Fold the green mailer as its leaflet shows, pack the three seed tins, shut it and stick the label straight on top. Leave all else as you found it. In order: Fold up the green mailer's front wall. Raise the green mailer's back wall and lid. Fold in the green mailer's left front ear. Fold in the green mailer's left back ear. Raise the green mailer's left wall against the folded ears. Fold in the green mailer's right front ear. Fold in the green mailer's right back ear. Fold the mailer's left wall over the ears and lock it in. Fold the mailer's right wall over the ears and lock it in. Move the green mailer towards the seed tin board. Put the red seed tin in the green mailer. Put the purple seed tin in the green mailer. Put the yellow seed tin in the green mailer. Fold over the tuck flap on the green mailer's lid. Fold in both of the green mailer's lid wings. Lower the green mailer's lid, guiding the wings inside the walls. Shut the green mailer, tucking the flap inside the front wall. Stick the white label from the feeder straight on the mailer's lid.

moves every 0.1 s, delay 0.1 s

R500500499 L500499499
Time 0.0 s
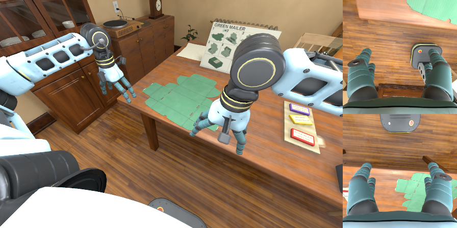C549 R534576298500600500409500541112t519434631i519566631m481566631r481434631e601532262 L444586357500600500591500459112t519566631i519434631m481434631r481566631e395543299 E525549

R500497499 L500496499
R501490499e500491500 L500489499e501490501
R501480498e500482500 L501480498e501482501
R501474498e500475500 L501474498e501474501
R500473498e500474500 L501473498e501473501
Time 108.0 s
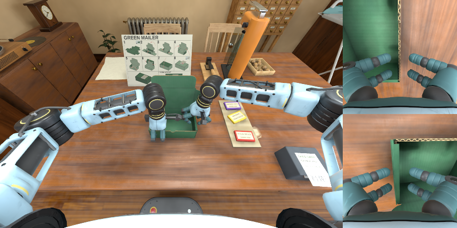C552 R527622339483598501402483500032t519476608i519524609m481524609r481476609e597550295 L489620322501600500499500400030t519523609i519477609m481477609r481523609e417570295 E500552

R497472499 L500476499
R498485499
hold
hold
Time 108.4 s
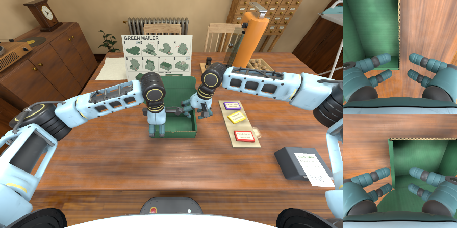C552 R526612339483598500402483499032t519476608i519524609m481524609r481476609e597545295 L489612322501600500499500400030t519523609i519477609m481477609r481523609e417567296 E500552

hold
Li500499501m500500501r500500501
Lt500505507i500495507m500495507r500505507
Lt500518517i500482518m500482518r500518518
Lt500531521i500467521m500467521r500533521
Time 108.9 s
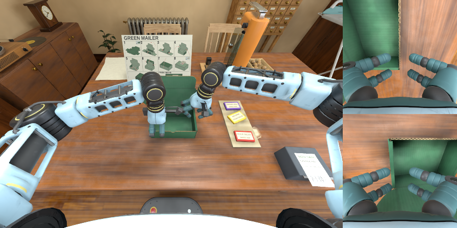C552 R526612339483598500402483499032t519476608i519524609m481524609r481476609e597545295 L489612322501600500499500400032t519524611i519476611m481476610r481524610e417567296 E500552

Lt500535515i500466516m500467516r500534516
Lt500523506i500472506m500473506r500528506
Lt500512500m500485501
Lt500505499
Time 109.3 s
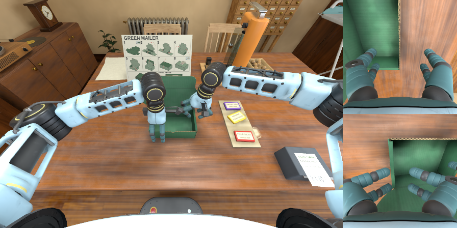C552 R526612339483598500402483499032t519476608i519524609m481524609r481476609e597545295 L489612322501600500499500400104t519561632i519441632m481441631r481559632e417567296 E500552

hold
Rt500500501r500499501
Rt500495507i500505507m500505507r500495507
Rt500483518i500518518m500518518r500482518
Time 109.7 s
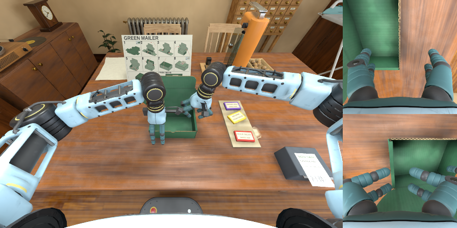C552 R526612339483598500402483499032t519476609i519524609m481524609r481476609e597545295 L489612322501600500499500400112t519566631i519434631m481434631r481566631e417567296 E500552

Rt500469521i500533521m500533521r500467521
Rt500466515i500533516m500533516r500467516
Rt500478505i500527506m500527506r500473506
Rt500488500i500515501
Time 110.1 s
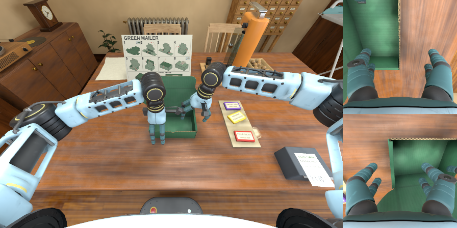C552 R526612339483598500402483499098t519442632i519556631m481556631r481444631e597545295 L489612322501600500499500400112t519566631i519434631m481434631r481566631e417567296 E500552

hold
Rt500497500
Rt500505500i500493500m500493500r500507500 L498498500t500494500i500506500m500505500r500494500
R504499498t500512500i500487500m500487500r500513500 L488494503502500500500
R509499497t500512500m500488500r500512500 L476488508504500500500t500495500m500505500r500494500
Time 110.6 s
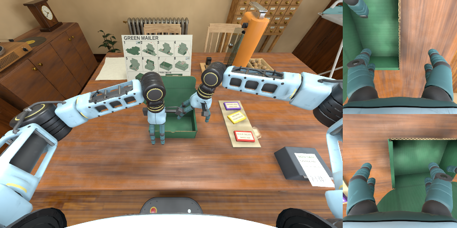C552 R526612339483598500402483499112t519435631i519565631m481565631r481435631e597545295 L488612322501600500499500400112t519565631i519435631m481435631r481565631e417567296 E500552

R514498495t500511500i500489500m500489500r500511500 L461481513505500500500t500495500i500505500m500505500r500495500
R517498494t500511500i500489500m500488500r500512500 L451475518505500500500t500495500i500505500m500505500r500495500
R520497493500498499500t500503501i500495501m500495501r500505501 L445469520505500500500t500495500i500505500m500505500r500495500
R524497493500496499500t500513500i500479500m500479500r500521500 L444465522505500500500t500495500i500505500m500505500r500495500
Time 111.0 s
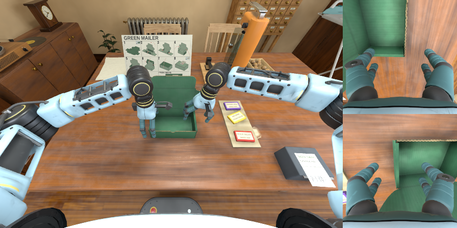C552 R530611338482598500402482499084t519451631i519551631m481550631r481450631e601545293 L477606327501600505499505400099t519557631i519442631m481442631r481558631e408564292 E500552

R527497492501490499500t500504500i500496500m500496500r500504500 L447459522505500501500t500495500i500505500m500505500r500495500
R530497491502484498500t500502499i500498499 L451455522505500501500t500495500i500505500m500504500r500495500
R531497491502479498500t500498499 L458449521505500501500t500495500i500505500m500504500r500495500
R532496491502477497500 L463445521505500501500t500495500i500505500m500505500r500495500e492475496
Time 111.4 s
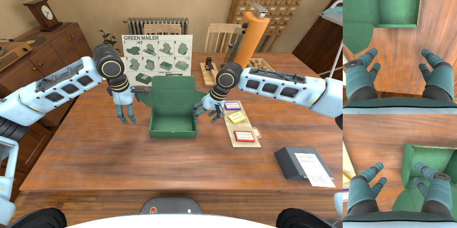C552 R539610336483599499402483489067t519458632i519541632m481540632r481460632e607545288 L459593334502599510498510401087t519551631i519448631m481447631r481552631e398558286 E500552

R532496491502476497500 L469441520505500501500t500495500i500505500r500495500e495470499
R532496491502476497500e515498484 L475441519505500501500t500495500i500505500m500505500r500495500e499465499
R533497490502476498500e514497483 L481447516506500501500t500495500i500505500m500505500r500495500e500465499
R533496490501477498500 L486456512506500501500t500495500i500505500m500505500r500495500e501472499
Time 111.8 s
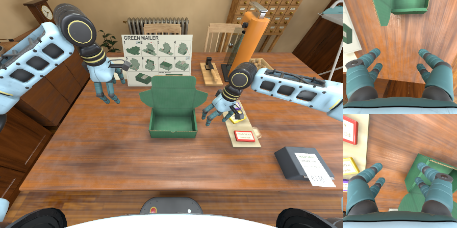C552 R550609333487599498408487462070t519457631i519543631m481543631r481457631e613545282 L447573342501599516498516401076t519545631i519453631m481452631r481547631e395548284 E500552

R532497489501477497500 L492472507t500495500i500505500m500505500r500495500e501482499
R532496490502477497500 Lt500495500i500505500m500505500r500495500
R532497490502477497500 Lt500495500i500505500m500505500r500495500
R532498491502477497500 Lt500495500i500505500m500505500r500495500
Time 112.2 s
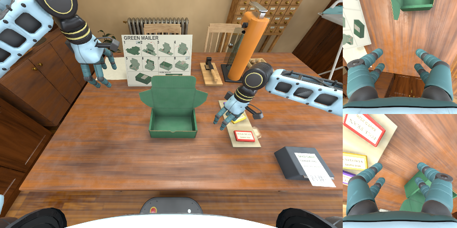C552 R562608330490599497422490438070t519457631i519543631m481543631r481457631e618544275 L444562346500598521498521402065t519539631i519458631m481457631r481541631e395540284 E500552

R532499490502477497500 Lt500495500i500505500m500505500r500495500
R532500490502477498500 Lt500495500i500505500m500505500r500495500
R532501490502476498500 Lt500495500i500505500m500505500r500495500
R530503491502476497500 Lt500495500i500505500m500505500r500495500
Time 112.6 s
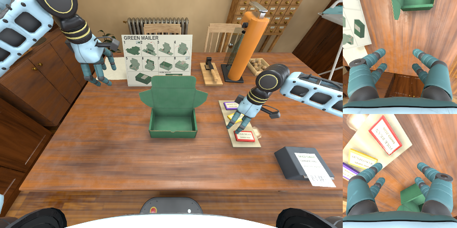C552 R573608327493600497442494419070t519457631i519543631m481543631r481457631e622545267 L444562346500598521498521402053t519533631i519464631m481463631r481536631e395540284 E500552

R528506491502477497500 Lt500495500i500505500m500505500r500495500
R524509492502477497500 Lt500495500i500505500m500505500r500495500
R520511493502477497500 Lt500495500i500505500m500505500r500495500
R516512494502477497500 Lt500495500i500505500m500505500r500495500
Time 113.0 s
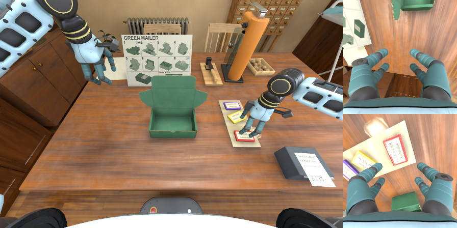C552 R583610324497600498467497406070t519457631i519543631m481543631r481457631e625547261 L444562346500598521498521402042t519527631i519469631m481468631r481531631e395540284 E500552

R512512496502480498500 Lt500495500i500505500m500505500r500495500
R508511497501484498500 Lt500495500i500505500m500505500r500495500
R504508498501490499500 Lt500495500i500505500m500505500r500495500
Lt500495500i500505500m500506500r500495500
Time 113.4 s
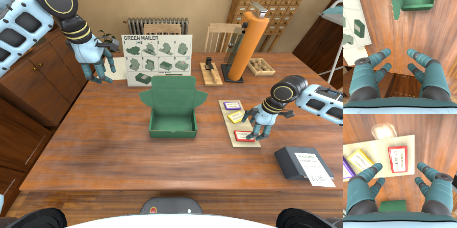C552 R588614323499600500491500400070t519457631i519543631m481543631r481457631e626548258 L444562346500598521498521402030t519521631i519475631m481474631r481525631e395540284 E500552

Lt500495500i500505500m500505500r500495500
Lt500495500i500505500m500505500r500495500
Lt500495500i500505500m500506500r500495500
Lt500495500i500505500m500505500r500495500
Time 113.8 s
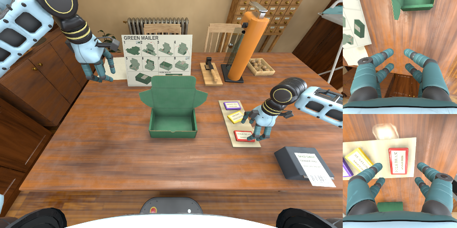C552 R588615323500600500495500400070t519457631i519543631m481543631r481457631e627548257 L444562346500598521498521402019t519515631i519480631m481479631r481520631e395540284 E500552

Lt500495500i500505500m500505500r500495500
Lt500495500i500505500m500506500r500495500
R499498499 Lt500495500i500505500m500505500r500495500
Lt500495500i500505500m500506500r500495500
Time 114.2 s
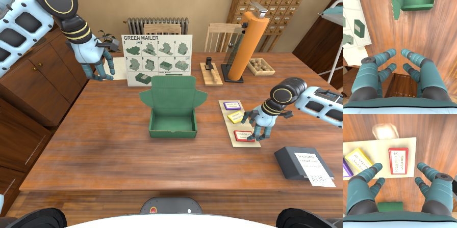C552 R588615323500600500495500400070t519457631i519543631m481543631r481457631e627548257 L444562346500598521498521402007t519509631i519486631m481485631r481514631e395540284 E500552

Li500505500m500506500r500495500
Li500505500m500506500r500495500
Li500505500m500506500r500495500
R500500499 Lt500498499i500502499m500502499r500499499
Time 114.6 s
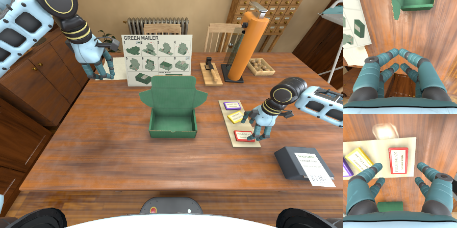C552 R588615323500600500495500400070t519457631i519543631m481543631r481457631e627548257 L444562346500598521498521402000t519505631i519490631m481492631r481508631e395540284 E500552

R500505499 Lt500496498i500506497m500505497r500495497
R501513501 Li500506497m500505497
R502522501500499500500 Lr500495498
R502528501
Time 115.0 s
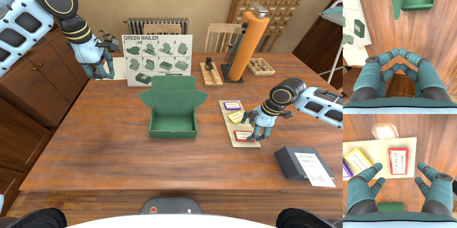C552 R588616323500600500495500400070t519457631i519543631m481543631r481457631e627548258 L444562346500598521498521402000t519504631i519492631m481494631r481507630e395540284 E500552

R501529501
R500525500
R500518499
hold
